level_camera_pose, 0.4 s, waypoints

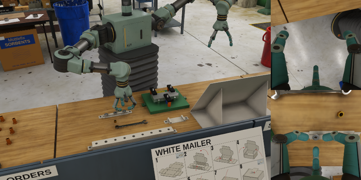R -84 754 1051, 0 100 0, -96 0 28, 38, tips 0 -28 133, 23 13 133, -23 14 133. L 527 553 1490, 0 100 0, -83 0 -56, 142, tips 0 82 147, 71 -41 147, -71 -41 147. Base. Camera 788, -2 52 86, 100 3 0
R479688513500600500404500528038t500500500i500500500m500500500 L632638623500600500417500444142t500500500i500500500m500500500 B500500500

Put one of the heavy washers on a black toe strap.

R479696513500600500404500528039t500501500
